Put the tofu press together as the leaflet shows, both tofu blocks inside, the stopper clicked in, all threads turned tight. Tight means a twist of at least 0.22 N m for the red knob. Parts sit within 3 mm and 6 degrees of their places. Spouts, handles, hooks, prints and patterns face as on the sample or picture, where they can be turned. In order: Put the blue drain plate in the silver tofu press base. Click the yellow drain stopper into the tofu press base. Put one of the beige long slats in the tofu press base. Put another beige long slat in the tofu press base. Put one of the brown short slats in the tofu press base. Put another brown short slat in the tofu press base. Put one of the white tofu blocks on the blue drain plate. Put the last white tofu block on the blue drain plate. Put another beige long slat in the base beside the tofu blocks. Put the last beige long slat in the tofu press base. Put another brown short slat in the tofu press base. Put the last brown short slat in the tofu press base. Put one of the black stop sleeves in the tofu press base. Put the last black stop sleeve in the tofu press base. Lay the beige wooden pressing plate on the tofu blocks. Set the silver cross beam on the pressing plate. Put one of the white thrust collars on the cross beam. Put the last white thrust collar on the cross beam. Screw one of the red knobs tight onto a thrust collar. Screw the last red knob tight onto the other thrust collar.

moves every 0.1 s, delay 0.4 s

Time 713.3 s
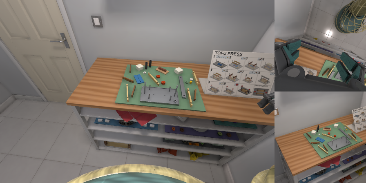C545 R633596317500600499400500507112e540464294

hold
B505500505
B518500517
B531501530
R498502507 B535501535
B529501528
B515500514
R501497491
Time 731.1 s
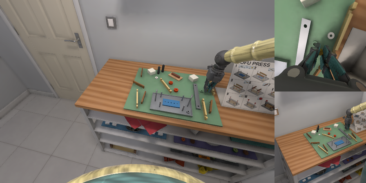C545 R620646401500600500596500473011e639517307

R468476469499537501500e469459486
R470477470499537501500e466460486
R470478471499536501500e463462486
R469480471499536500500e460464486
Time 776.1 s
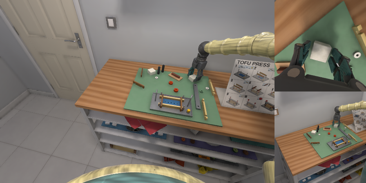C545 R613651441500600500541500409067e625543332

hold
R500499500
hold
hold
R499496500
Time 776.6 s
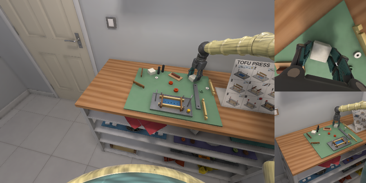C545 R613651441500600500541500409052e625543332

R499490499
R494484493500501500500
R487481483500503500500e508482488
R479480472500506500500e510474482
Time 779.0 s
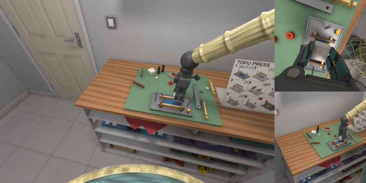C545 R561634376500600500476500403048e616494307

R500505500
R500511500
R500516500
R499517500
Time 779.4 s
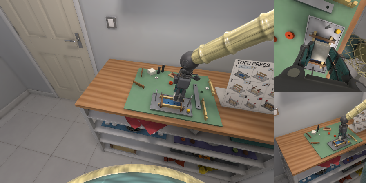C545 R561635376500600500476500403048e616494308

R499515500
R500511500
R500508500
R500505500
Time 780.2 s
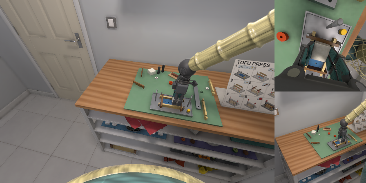C545 R561645376500600499476499403048e614498314

hold
R499500500
R499500500
hold
hold
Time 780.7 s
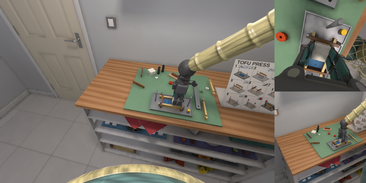C545 R562645376500600499476499403051e613498314

R500495500
R499488501
R496482510500499500500
R491479524500497500500e502504502
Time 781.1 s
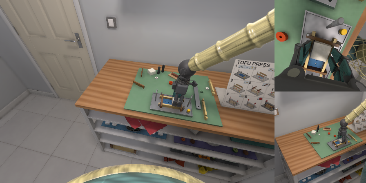C545 R561645376500600499476499403066e613498314

R486482539500493500500
R482489551500490500500
R479495557500489500500
R478498558500488500500e482528532
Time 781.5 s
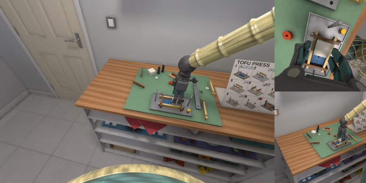C544 R561639380500600500477500403066e614497313

R479499558501486500500e482530532
R480500559501486500500e479531532
R479500559501486500500
R478500559501485500500
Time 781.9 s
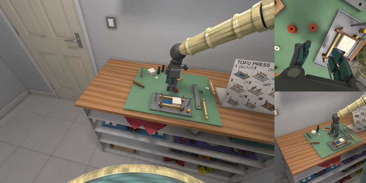C545 R553635402500600499492499400066e610504321

R478500559501486500500
R479501559502487500500
R481503555502488500500e465540526
R482505550501490500500e465541522
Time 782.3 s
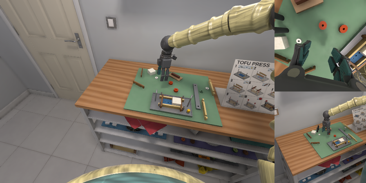C545 R545635427500600498513498401066e601518336

R485508542501492500500e465538519
R488510532502494500500e470531515
R492512521e480524509
R496510511
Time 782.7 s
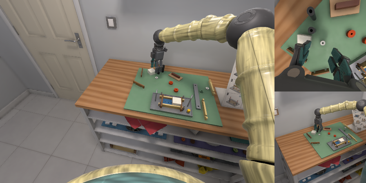C545 R537635452500600498532499405066e586534348

R499507504501499500500
R500503501
hold
hold
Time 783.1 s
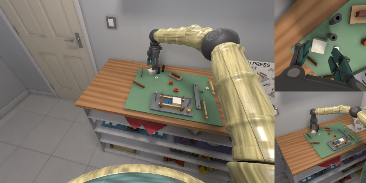C545 R533640464500600499538499408066e573549356

hold
R500507500
R500514500
R500519500
R500518500
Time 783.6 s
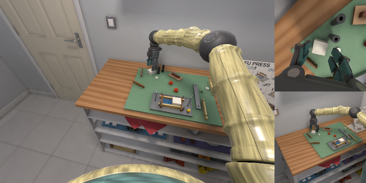C545 R533641465499600500539500408066e572551356

R499513499
R499508499
R500504500
hold
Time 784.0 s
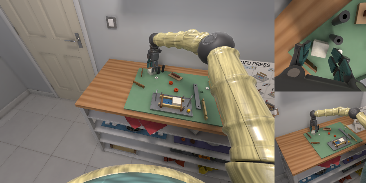C545 R533647465499600499539500408066e571553357

hold
hold
R500499500500500500482
hold
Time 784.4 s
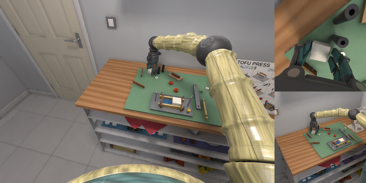C545 R533651465499600500539500408066e571556357

hold
R499500499
hold
R500500500500500500497
R500500500
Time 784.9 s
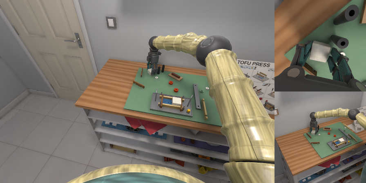C545 R533651465499600500539500408052e571556357

hold
R500497499
R500490499
R501484492500501500500
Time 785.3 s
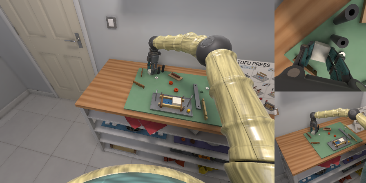C545 R533651465499600500539500408047e571556357

R504481478500503500500
R508480463500506500500e534458484
R511482451500509500500e539453479
R512485445500512500500e538453475
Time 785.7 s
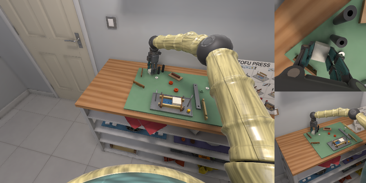C545 R533649465499600500539500408046e571554357

R512487443499513500500e534455473
R512488442499514500500e529457472
R512489441499515500500e525459471
R512489441499515500500e523462470
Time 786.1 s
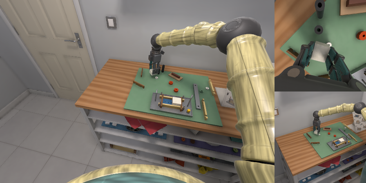C545 R535642451500600500531500405046e584537350

R512489442499515501500
R512489442499515501500
R512490442498514500500
R511492445498512500500e512471471
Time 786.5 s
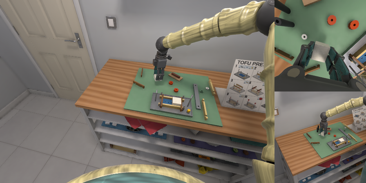C545 R540637425500600501511501401046e596518337

R509495451499510500500e511477474
R508500460499508500500e508483480
R506505469499506500500e504489487
R504507480
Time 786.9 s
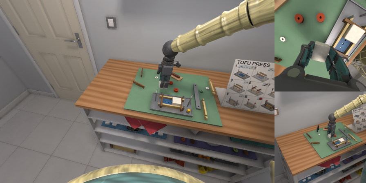C545 R545632400499600501489501401046e603502323

R502508490
R501506496
R500503499499501500500
hold
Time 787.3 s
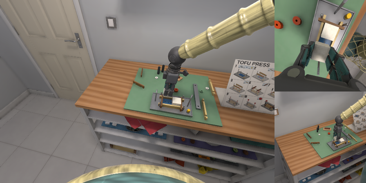C545 R548632382499600501477500403046e607494314

hold
R500501500
R500503500
R500506500
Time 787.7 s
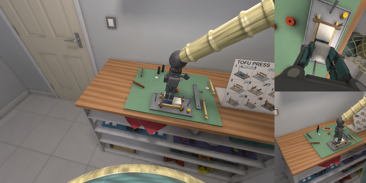C545 R548635379499600500476499403046e607494314

R500509500
R500513500
R500517500
R500516500
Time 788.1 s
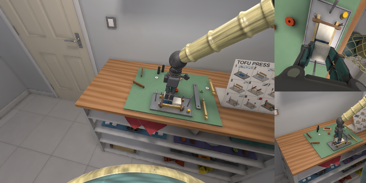C545 R548636379499600499476499403046e607494315

R500512500
R500507500
R499504500
R499502500
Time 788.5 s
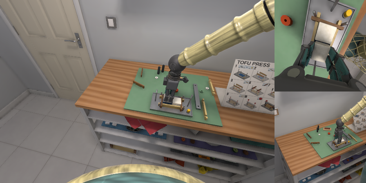C545 R549641379499600499476499403046e605496318

hold
hold
R500500499500499500513
hold
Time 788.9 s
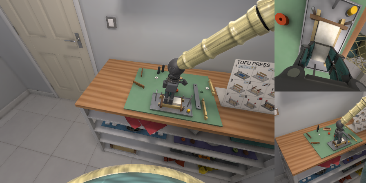C545 R549645379499600499476499403046e604498320

hold
hold
R499496500e502499498
R500489500e504496494
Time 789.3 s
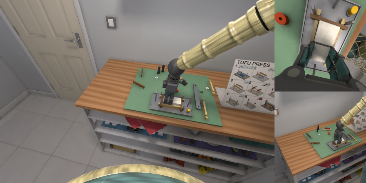C545 R549646379499600499477499403054e604498320

R503478499e509491487
R508467498500498500500e516487479
R519461495500491499500e530490471
R533460492500480499500
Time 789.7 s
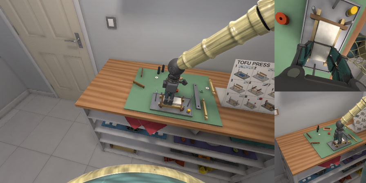C545 R548644379499600499477499403059e604498320

R543467491500471500500
R547477490500465500500
R547486490500463500500
R545491490500462499500e549525468
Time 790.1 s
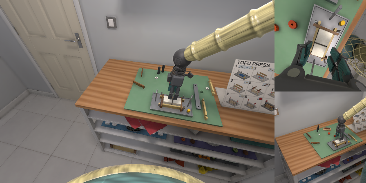C545 R555630378500600500486500401059e612494311

R544495490500462499500e545527470
R544498490500462499500e541528470
R545506490500462499500e537530472
R544518491500462499500e534534476
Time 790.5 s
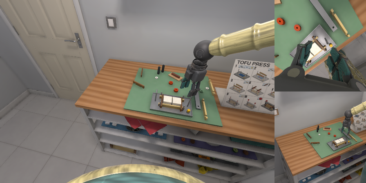C545 R574621373499600500537501407059e635498293

R538530492500467499500e527533485
R527539495500475499500e518528496
R515539497500483499500e509521505
R506533498500491499500e503514508
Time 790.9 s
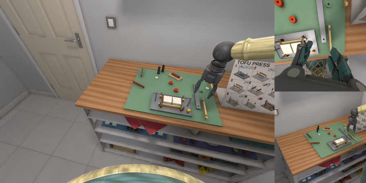C545 R593621369499600501582501443059e653511279

R501524499e500508508
R500515499e499505506
R500507500
hold
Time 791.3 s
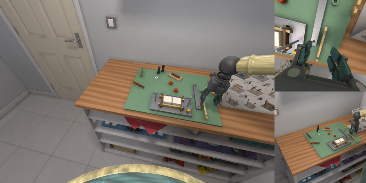C545 R604638366499600500596501473059e662523276

hold
R499500499
hold
hold
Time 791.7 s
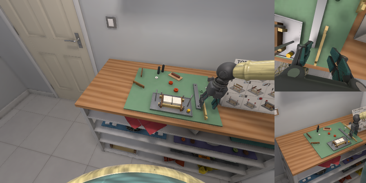C545 R604643366500600501597501474059e662526278

R500504500500500500471
R500509501
R500512501
R499512500
R499509500
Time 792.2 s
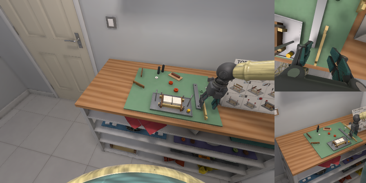C545 R604643366500600501597501474059e662526278

R499505500
R499502500
hold
hold
